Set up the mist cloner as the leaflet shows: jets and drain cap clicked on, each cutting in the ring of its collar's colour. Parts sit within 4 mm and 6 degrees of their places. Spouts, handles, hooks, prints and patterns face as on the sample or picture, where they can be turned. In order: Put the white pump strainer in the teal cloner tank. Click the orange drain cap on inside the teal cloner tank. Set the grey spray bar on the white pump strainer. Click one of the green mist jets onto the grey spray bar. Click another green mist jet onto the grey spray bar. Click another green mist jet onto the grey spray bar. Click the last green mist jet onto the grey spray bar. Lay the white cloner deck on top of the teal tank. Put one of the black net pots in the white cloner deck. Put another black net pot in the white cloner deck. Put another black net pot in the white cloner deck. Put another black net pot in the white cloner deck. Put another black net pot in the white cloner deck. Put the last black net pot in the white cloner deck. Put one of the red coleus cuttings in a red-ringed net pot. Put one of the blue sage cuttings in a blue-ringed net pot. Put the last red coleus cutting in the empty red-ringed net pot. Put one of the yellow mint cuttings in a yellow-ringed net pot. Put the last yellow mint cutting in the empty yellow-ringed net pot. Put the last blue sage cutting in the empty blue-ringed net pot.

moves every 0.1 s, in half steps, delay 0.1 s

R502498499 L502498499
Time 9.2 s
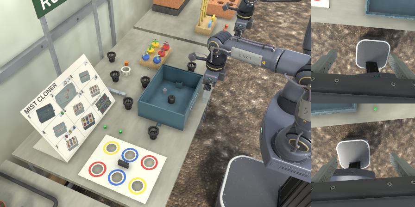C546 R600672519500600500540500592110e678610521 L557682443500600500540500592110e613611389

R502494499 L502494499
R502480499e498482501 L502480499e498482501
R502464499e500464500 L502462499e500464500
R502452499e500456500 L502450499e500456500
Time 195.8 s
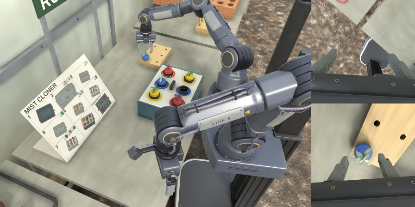C546 R491734586500600500599500512062e560647562 L509677348500600500478500598110e583592360

R502542498502500500481e493532507
R500530498e494522503
R500512498e496510500
R502500500e500502500
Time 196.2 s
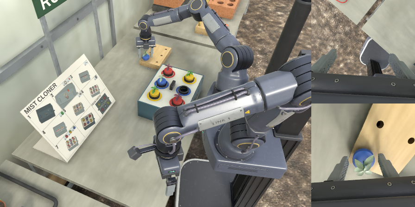C546 R491744586500600500599500512056e559653563 L509677348500600500478500598110e583592360

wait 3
R502498498500500500497
hold
R502498496
hold
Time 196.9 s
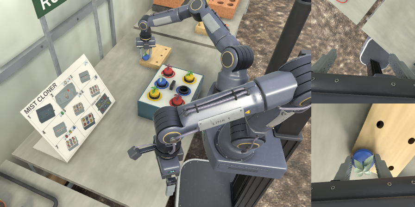C546 R491744586500600500599500512045e559653563 L509677348500600500478500598110e583592360

hold
hold
R502458500
R504420498
R510396487500496502500
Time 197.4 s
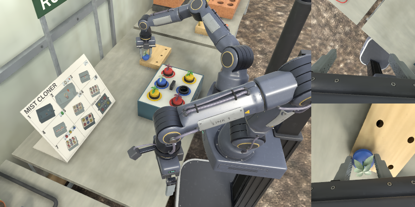C546 R491741585500600500599499512045e560651563 L509677349500600500478500598110e583592360

R519392474500494500500
R523394459500492500500e536428483
R523406443498490500500e536436481
R521422425498490500500e533438476
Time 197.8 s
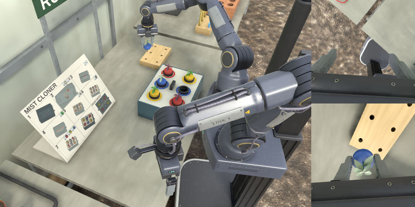C546 R493721582500600501599500515045e566636560 L509677348500600500478500598110e583592360

R519440407500492500500e527440473
R526458398500492498500
R536470397500492498500
R546478400498492500500
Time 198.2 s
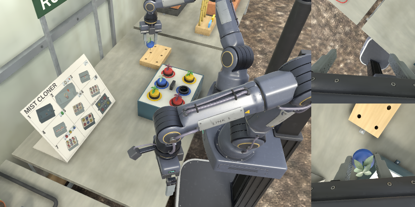C546 R499705562500600501597500523045e573622554 L509677348500600500478500598110e583592360

R554480399498492500500e540450465
R561484402498492500500e540454463
R561486406500492500500e539454459
R565486405500492500500
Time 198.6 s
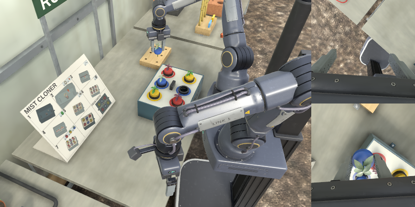C546 R509701540500600501596500529045e581611546 L509677348500600500478500598110e583592360

R567488405498492498500
R565488407498492498500
R563488408498490500500
R565490405498490500500
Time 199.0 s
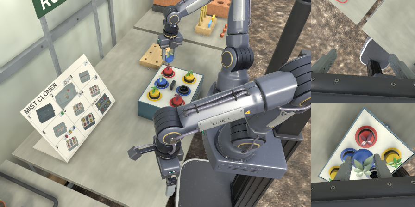C546 R521699523500600501594500534045e589600534 L509677348500600500478500598110e583592360

R565496407498492500500
R560520414498490500500
R552548427500490500500
R531568456498490500500e439540578
